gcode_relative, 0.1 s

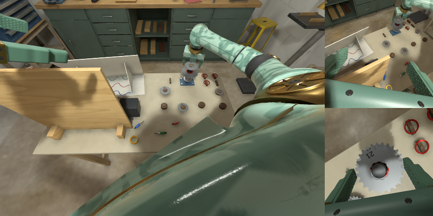R 490 -540 150, 18 -23 -96, -79 -62 0, 87. L 401 21 506, 35 -71 -61, -93 -33 -15, 110. Base. Camera 93 -40 621, 43 -30 -85, -57 -82 0

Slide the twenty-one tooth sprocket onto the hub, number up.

T1 G91 G1 X-0.2 Y1.0 Z-1.9 A0.0 B0.0 C0.0 S75.5
